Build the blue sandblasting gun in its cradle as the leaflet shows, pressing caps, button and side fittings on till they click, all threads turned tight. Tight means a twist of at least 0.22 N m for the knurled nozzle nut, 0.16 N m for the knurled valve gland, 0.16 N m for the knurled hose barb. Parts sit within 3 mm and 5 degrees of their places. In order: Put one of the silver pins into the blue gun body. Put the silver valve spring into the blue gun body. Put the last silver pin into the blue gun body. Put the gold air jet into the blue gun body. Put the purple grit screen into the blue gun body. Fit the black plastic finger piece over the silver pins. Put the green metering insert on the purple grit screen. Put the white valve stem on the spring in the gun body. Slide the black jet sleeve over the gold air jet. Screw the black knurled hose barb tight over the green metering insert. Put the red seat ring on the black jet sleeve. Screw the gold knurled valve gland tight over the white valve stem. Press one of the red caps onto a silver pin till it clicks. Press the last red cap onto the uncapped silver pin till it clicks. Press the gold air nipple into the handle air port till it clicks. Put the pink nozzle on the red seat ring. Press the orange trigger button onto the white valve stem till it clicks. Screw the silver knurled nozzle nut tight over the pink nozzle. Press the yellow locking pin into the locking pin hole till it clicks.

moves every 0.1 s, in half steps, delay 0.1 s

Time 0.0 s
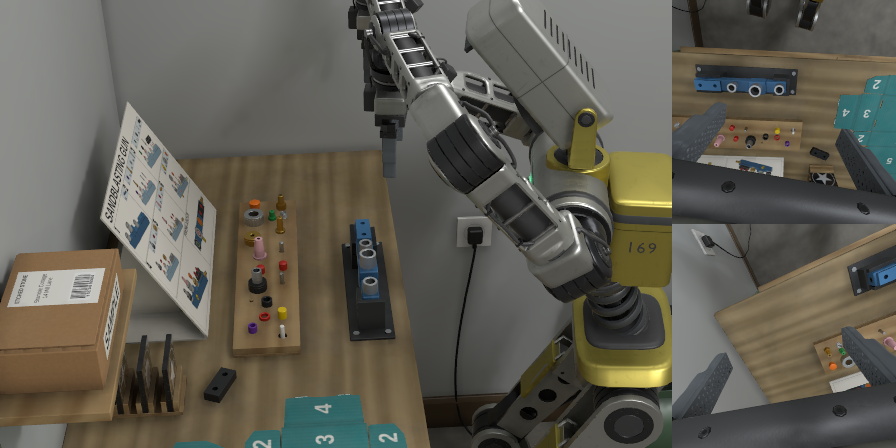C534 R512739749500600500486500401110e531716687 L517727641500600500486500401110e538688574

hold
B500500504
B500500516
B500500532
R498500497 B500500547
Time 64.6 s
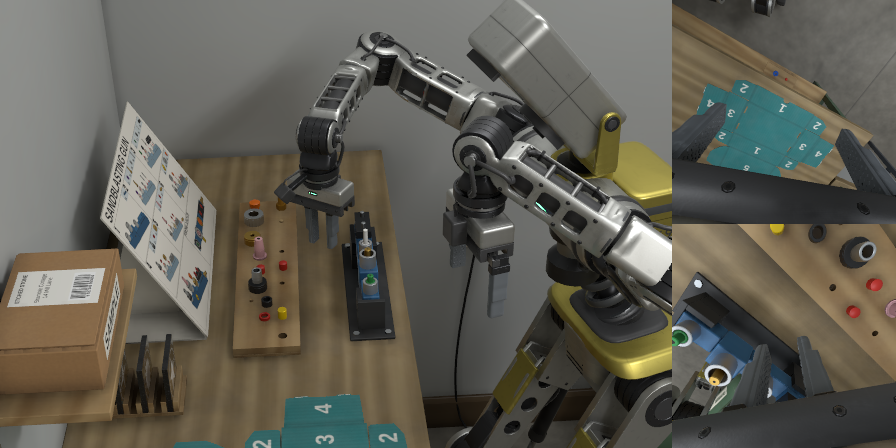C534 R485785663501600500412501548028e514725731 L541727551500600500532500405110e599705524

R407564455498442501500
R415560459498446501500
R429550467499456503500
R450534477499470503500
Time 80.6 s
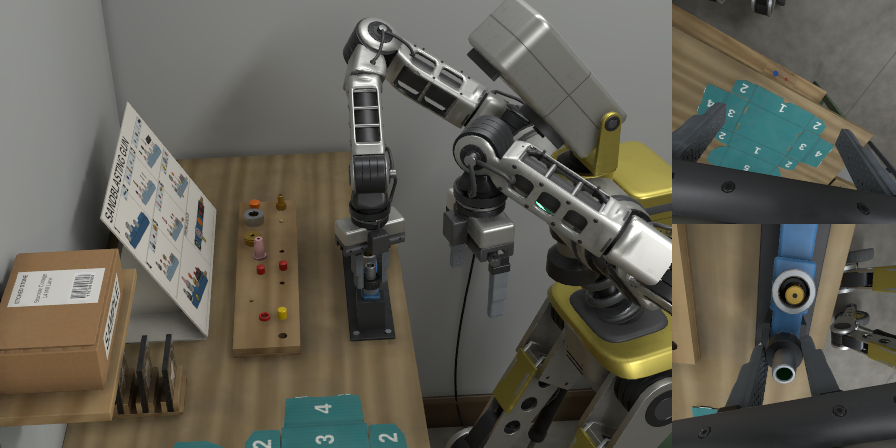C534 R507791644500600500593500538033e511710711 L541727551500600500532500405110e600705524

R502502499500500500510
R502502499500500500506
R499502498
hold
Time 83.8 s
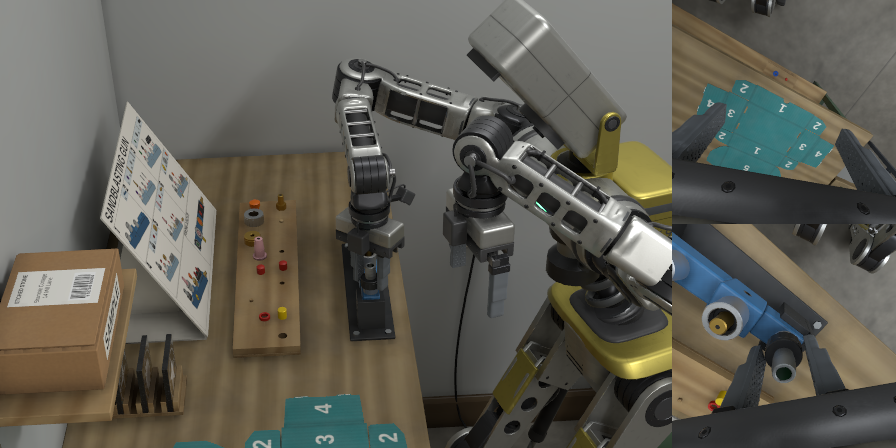C534 R507791643500600500587500451039e504731715 L541727551500600500532500405110e600705524

hold
R500500500500498500500
hold
R500500500500500500482
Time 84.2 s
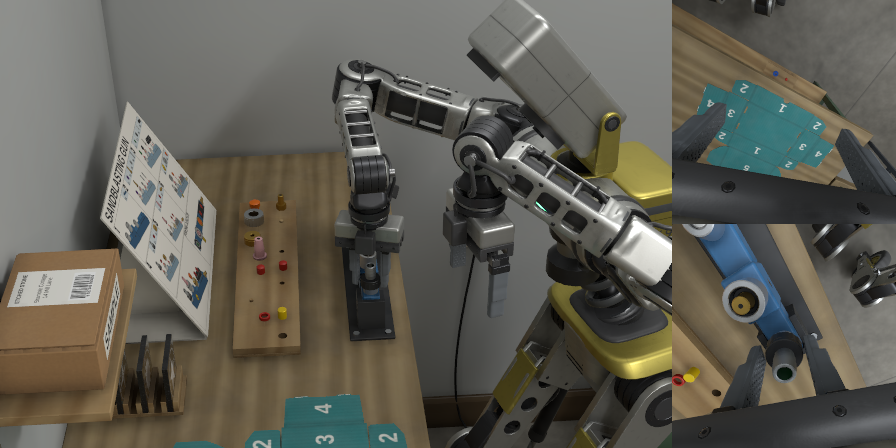C534 R508791643500600500597500477039e504732715 L541727551500600500532500405110e599705524

hold
hold
hold
R500500500500516500500
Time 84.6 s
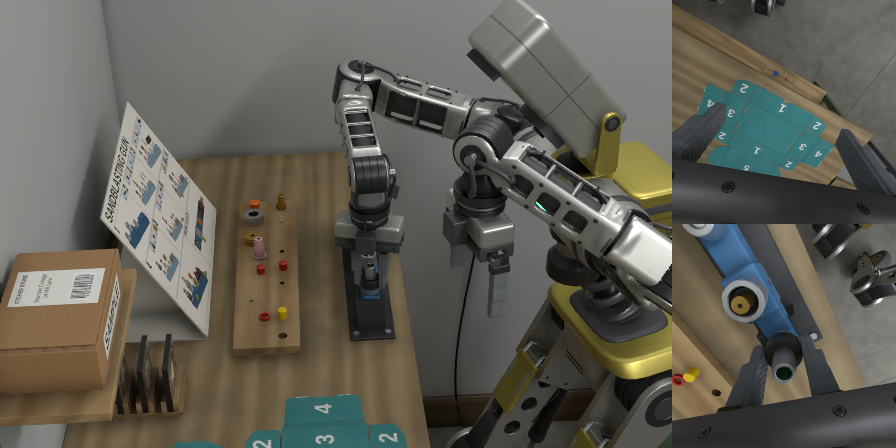C534 R508791643500600500597500477034e504732715 L541727551500600500532500405110e599705524

R500500500500558500500
R500500500500598500500
R500500500500616500500e503486501
R500500500500620500500
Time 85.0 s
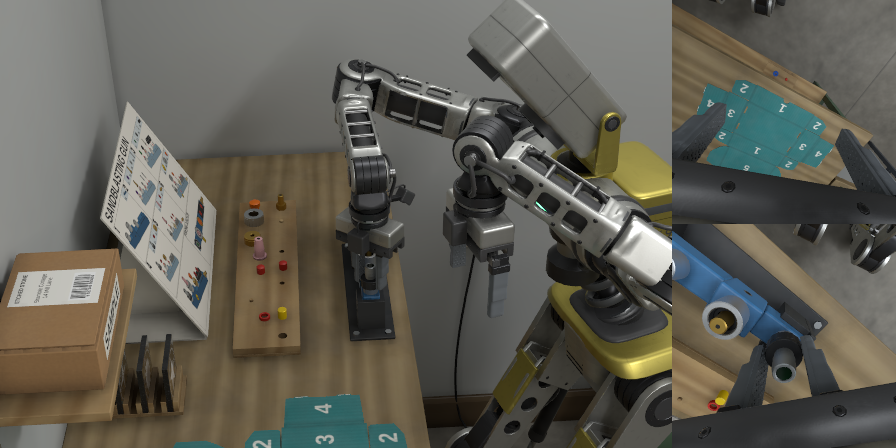C534 R508791643500600500567500426034e504730715 L541727551500600500532500405110e599705524

R500500500500620500500
R500500500500620500500e503486501
R500500500500620500500
R500500500500620500500
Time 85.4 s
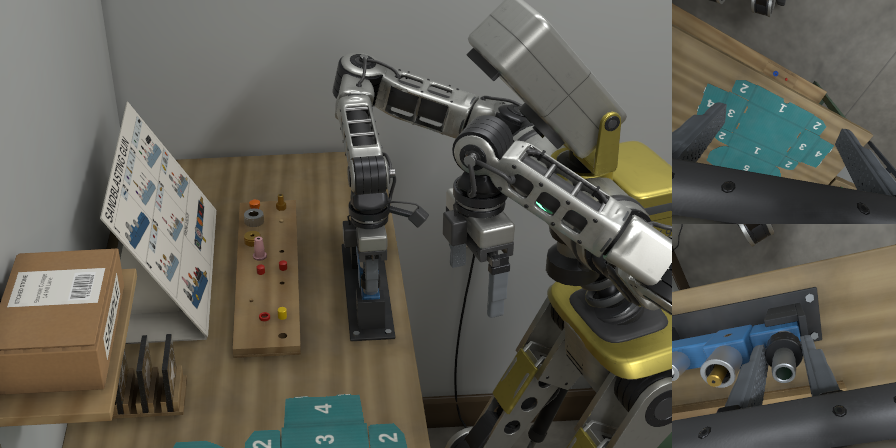C534 R508791643500600500486500401034e505728715 L541727551500600500532500405110e600705524

R500500500500620500500e504486500
R500500500500620500500
R500500500500620500500
R500500500500620500500
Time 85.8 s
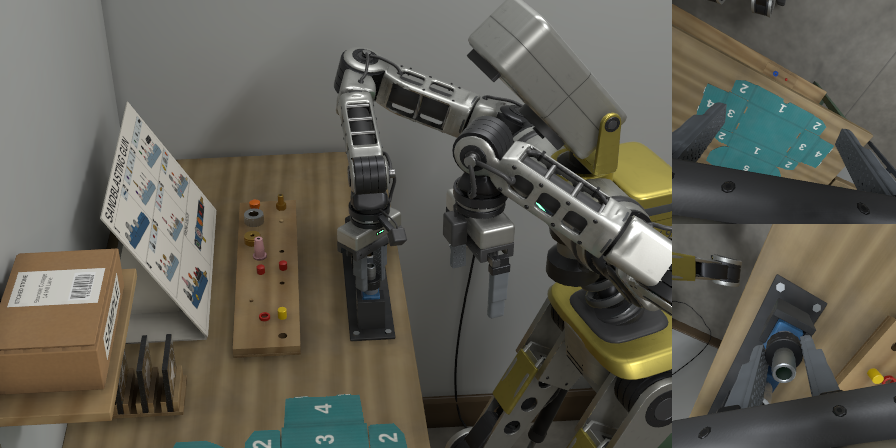C534 R508791643500600500415500447034e505725715 L541727551500600500532500405110e599705524

R500500500500620500500e504482500
R500500500500620500500
R500500500500620500500
R500500500500620500500e505484497
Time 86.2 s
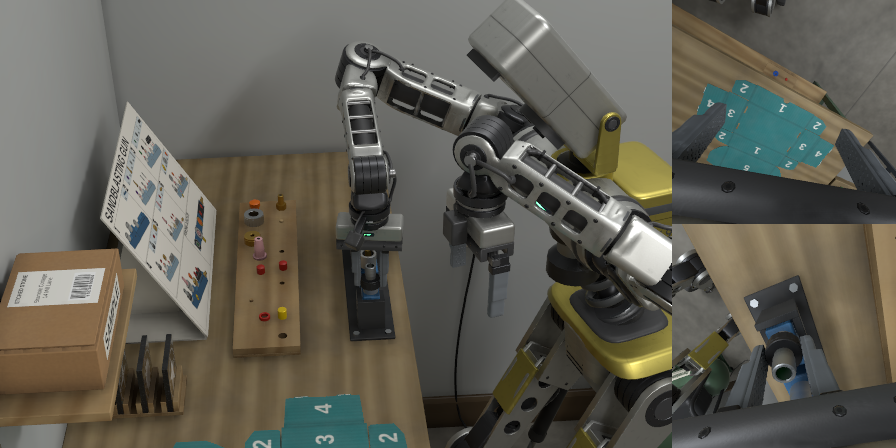C534 R508792643500600500405500531034e506722714 L541727551500600500532500405110e599705524

R500500500500618500500
R500500500500620500500
R500500500500620500500e506480494
R500500500500620500500
